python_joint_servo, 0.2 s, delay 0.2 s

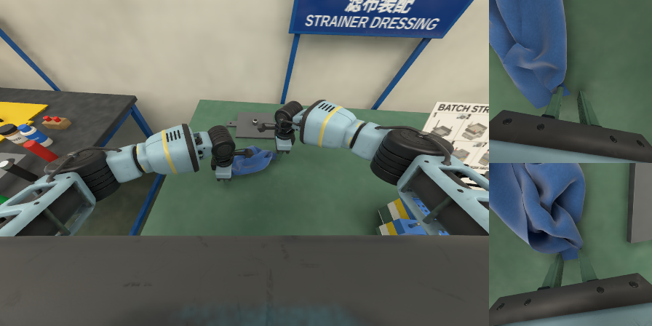R joints 92 19 -91 61 -101 76 -45, 589 -145 18, 0 1 -100, 100 -2 0, 28. L joints 84 21 -85 89 66 -85 -22, 473 66 16, 0 -1 -100, -100 1 0, 28. Torso joints 461. Base. Head 0 54. Camera 152 0 568, 58 0 -81, 0 -100 0
right.servo_j([1.613, 0.328, -1.587, 1.069, -1.765, 1.332, -0.781])
right.gripper.move(0.028)
left.servo_j([1.465, 0.360, -1.490, 1.556, 1.151, -1.478, -0.386])
left.gripper.move(0.028)
torso.move(0.461)
base.move(0.000, 0.000, 0.000)
head.move(-0.001, 0.951)

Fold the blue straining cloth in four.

left.servo_j([1.468, 0.354, -1.487, 1.535, 1.153, -1.475, -0.400])
head.move(-0.003, 0.950)
